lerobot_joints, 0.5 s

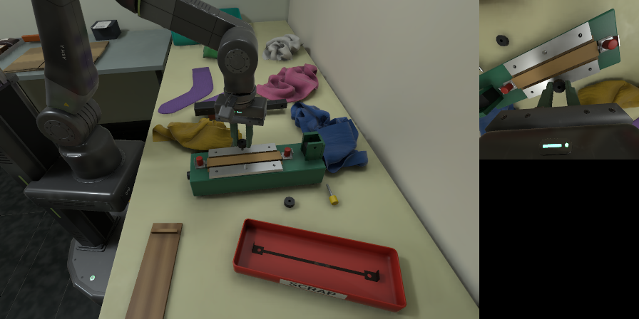R joints -3 30 85 0 64 -80, 539 -41 103, 0 1 -100, -99 12 0, 23. Torso joints 329. Base. Camera 597 -527 529, -10 70 -71, 99 10 -4
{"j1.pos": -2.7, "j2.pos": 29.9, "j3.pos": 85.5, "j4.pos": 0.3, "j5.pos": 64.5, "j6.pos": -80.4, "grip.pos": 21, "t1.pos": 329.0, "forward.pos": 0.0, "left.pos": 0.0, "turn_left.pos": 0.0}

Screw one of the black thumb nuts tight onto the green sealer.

{"j1.pos": -2.7, "j2.pos": 30.6, "j3.pos": 86.0, "j4.pos": 0.3, "j5.pos": 63.2, "j6.pos": -80.4, "grip.pos": 0, "t1.pos": 328.9, "forward.pos": 0.0, "left.pos": 0.0, "turn_left.pos": 0.0}
